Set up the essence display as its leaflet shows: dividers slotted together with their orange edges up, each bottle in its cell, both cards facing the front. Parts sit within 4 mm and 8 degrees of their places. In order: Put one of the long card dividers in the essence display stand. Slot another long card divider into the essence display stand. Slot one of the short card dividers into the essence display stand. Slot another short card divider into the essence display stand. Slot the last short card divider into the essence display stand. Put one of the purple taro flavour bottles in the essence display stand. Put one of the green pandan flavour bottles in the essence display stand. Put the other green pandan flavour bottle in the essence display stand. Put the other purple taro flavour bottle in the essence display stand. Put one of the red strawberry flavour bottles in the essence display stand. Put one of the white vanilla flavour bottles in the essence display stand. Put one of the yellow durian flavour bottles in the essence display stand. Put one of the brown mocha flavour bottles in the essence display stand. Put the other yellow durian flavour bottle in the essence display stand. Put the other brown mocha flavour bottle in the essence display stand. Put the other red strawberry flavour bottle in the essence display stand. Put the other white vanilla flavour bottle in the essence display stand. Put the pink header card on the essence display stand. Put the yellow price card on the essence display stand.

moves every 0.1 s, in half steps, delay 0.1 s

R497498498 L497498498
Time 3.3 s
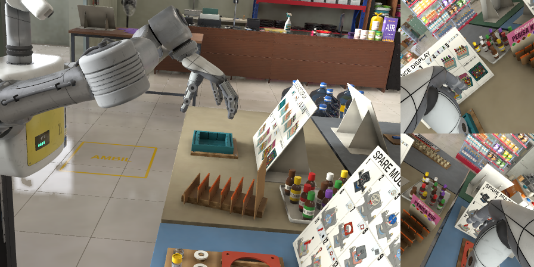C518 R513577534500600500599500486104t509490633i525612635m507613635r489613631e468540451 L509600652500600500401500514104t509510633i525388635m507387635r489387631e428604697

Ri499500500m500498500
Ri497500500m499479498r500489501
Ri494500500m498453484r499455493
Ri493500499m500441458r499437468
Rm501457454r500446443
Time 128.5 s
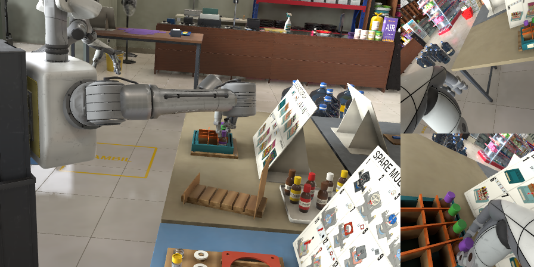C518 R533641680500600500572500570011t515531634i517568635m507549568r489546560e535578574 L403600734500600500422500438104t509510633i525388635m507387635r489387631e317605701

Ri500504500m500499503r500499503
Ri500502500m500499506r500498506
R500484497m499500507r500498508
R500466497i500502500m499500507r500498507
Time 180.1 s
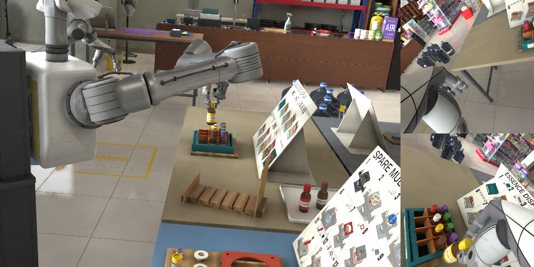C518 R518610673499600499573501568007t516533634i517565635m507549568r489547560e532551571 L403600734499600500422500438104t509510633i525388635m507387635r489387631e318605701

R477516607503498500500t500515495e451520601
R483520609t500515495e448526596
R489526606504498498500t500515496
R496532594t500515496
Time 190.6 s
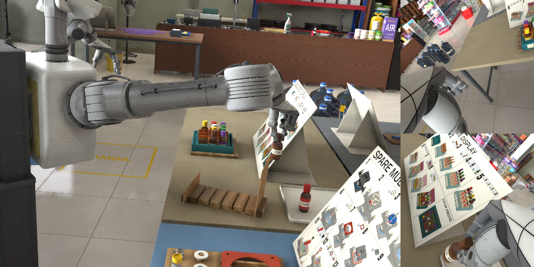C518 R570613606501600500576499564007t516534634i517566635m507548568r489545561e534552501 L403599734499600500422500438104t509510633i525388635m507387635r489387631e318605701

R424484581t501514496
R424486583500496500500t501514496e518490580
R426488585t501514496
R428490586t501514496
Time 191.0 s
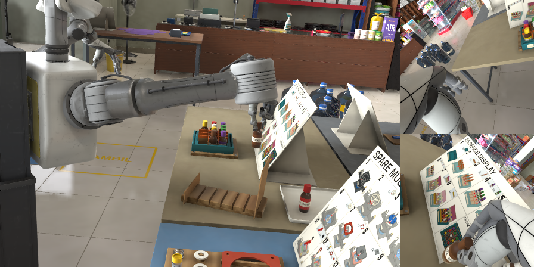C518 R555611624501600499575500566007t516534634i517566635m507548568r488547560e538551517 L403600734499600500422500438104t509510633i525388635m507387635r489387631e318605701

R431490588502498501500t501514496
R434494588t501514496e505496602
R435494589t501514496e499494603
R438496591500498500500t501514496e494498607
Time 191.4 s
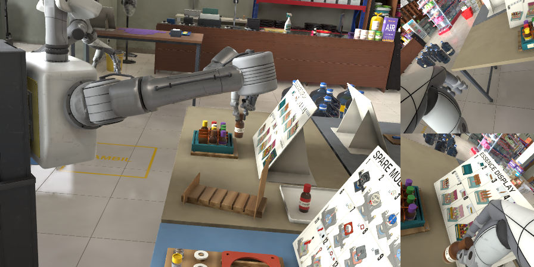C518 R541609643500600500575500566007t516534634i517566635m507548568r488547560e539550537 L403600734499600500422500438104t509510633i525388635m507387635r489387631e318605701

R439498594500496500500t501514496e488502608
R442502594t501514496e483504609
R443504595503498500500t501514496e477506607
R446506594503498500500t501514496
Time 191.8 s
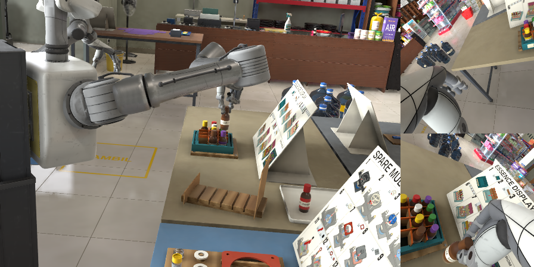C518 R530610663500600499573500568007t516534634i517566635m507548568r488547560e536550559 L403600734499600500422500438104t509510633i525388635m507387635r489387631e317605701

R448510596t501514496
R452514596t501514496
R454520597503498500500t501514496e455520599
R459524597t501514496
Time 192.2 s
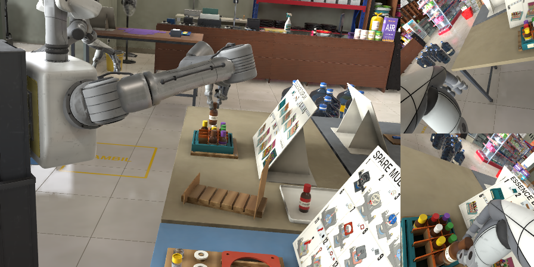C518 R520614683500600499573501569007t516534634i517566635m507548568r488547560e529553580 L403600734499600500422500438104t509510633i525388635m507387635r489387631e317605701

R466532584t501514496
R476540567501498498500t501514496
R488542541t501514496
R497536518t501514496
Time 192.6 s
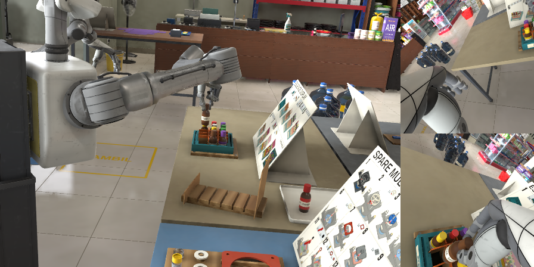C518 R514621698500600498572501569007t516534634i517566635m507548568r488547560e521560594 L403600734500600500422500438104t509510633i525388635m507387635r489387631e318605701

R500522503t501514496
Rt501514496
R500498497503500500500t501514496
Rt501514496
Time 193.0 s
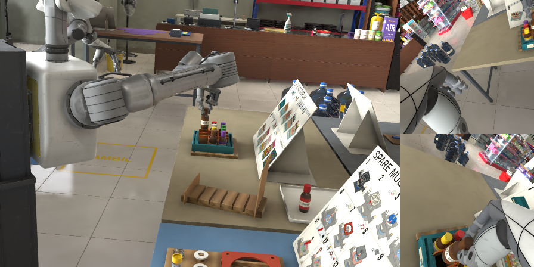C518 R514624699500600500572500569007t516534634i517566635m507548568r488547560e521562595 L403600734500600500422500438104t509510633i525388635m507387635r489387631e318605701

Rt501514496
Rt501514496
Rt501514496
R501496496t501514496
R502496494t501514496
Rt501514496
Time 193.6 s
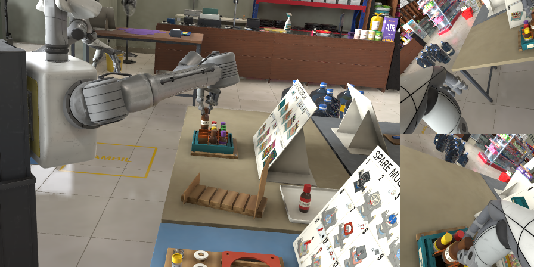C518 R514624699501600500572500570007t516534634i517566635m507548568r488547560e521562594 L403600734500600500422500438104t509510633i525388635m507387635r489387631e318605701

Rt501514496
Rt501514496
Rt501514496
R498502496t501514496
R499512494t501514496
R499524494t501514496
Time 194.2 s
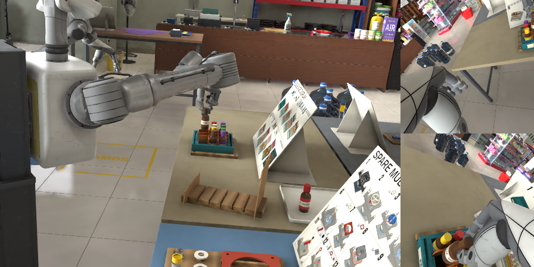C518 R514625699501600500572500570007t516534634i517566635m507548568r488547560e521563594 L403600734500600500422500438104t509510633i525388635m507387635r489387631e318605701

R501534496t501514496e498518506
R500542497t501514496
R500550497t501514496
R498550496t501514496
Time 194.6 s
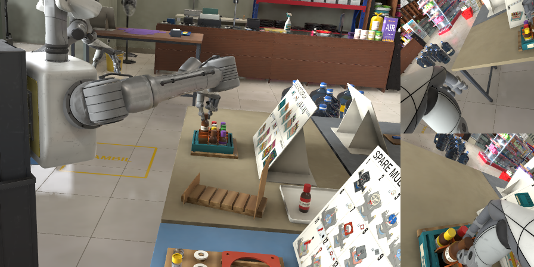C518 R514632699500600500572500569007t516534634i517566635m507548568r488547560e521567595 L403600734500600500422500438104t509510633i525388635m507387635r489387631e318605701

R501542496t501514496
R501526498t501507498i501493498
R501514498t500501500i500499500
R500504497t500499500i500501500
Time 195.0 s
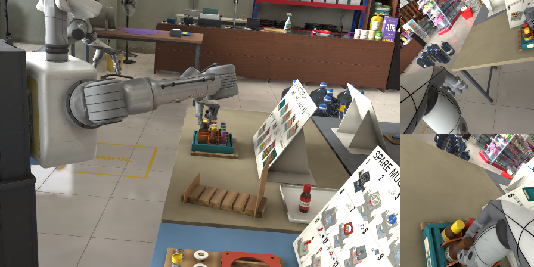C518 R515640699501600500572500570007t516534634i517566635m507548568r488547560e521572595 L403600734500600500422500438104t509510633i525388635m507387635r489387631e318605701

R500500497
Rt500499500i500501500
Rt500499500i500501500
Rt499495500i499505500m500500501
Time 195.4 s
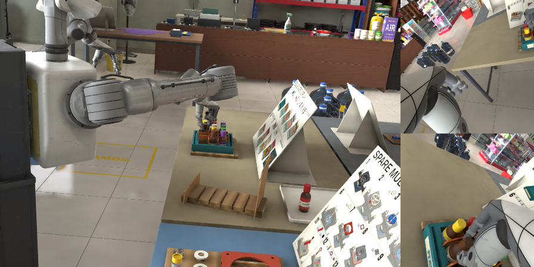C518 R515641699501600500572500570010t515532634i517568636m507548568r488547560e521572595 L403600734500600500422500438104t509510633i525388635m507387635r489387631e318605701

Rt499494500i499506500m500500502r500498505
Rt499496500m500499508r500499505
Rt500499500m500499505r500499506
R500484497t500501500m499499508r501499506
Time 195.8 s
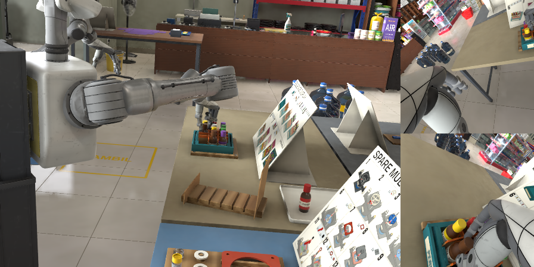C518 R515641699501600500572500570018t515527634i516574636m507547573r488546564e521572595 L403600734500600500422500438104t509510633i525388635m507387635r489387631e318605701

R500468497m499500506e497478500
R504448488r501498504e503466492
R512438474r500499502e511460481
R528436451500502500500m500500501e526456457
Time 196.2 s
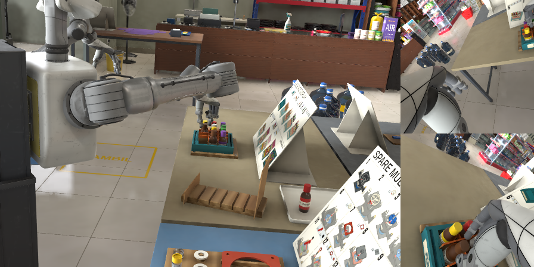C518 R515634698501600500572499570017t515527634i516574636m507547579r490544570e523566593 L403600734500600500422500438104t509510633i525388635m507387635r489387631e318605701

R544442426
R554450408
R556460402
R560470400499502502500e541476406
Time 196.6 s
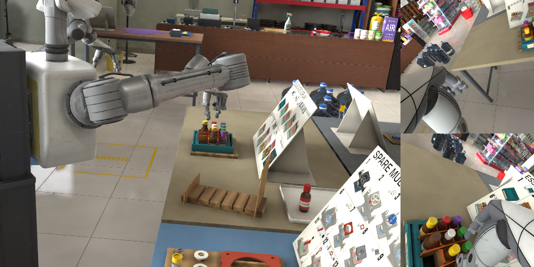C518 R524623683501600501573499569017t515527634i516574636m507547580r489543571e532559576 L403600734500600500422500438104t509510633i525388635m507387635r489387631e318605701

R560476400e535478404
R560478398e530482401
R560482398497502500500e526488400
R561486396e521490396
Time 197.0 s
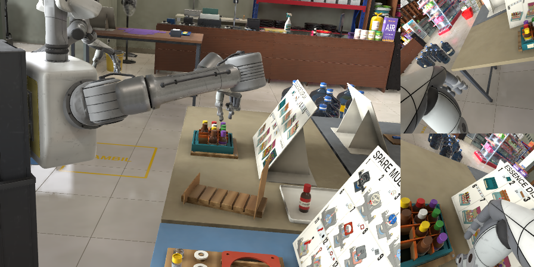C518 R536618663501600501573499568017t515527634i516574636m507547580r489543571e538555555 L403600734500600500422500438104t509510633i525388635m507387635r489387631e318605701

R561490396499504502500e514492399
R561492396e508492397
R563492397
R563494397
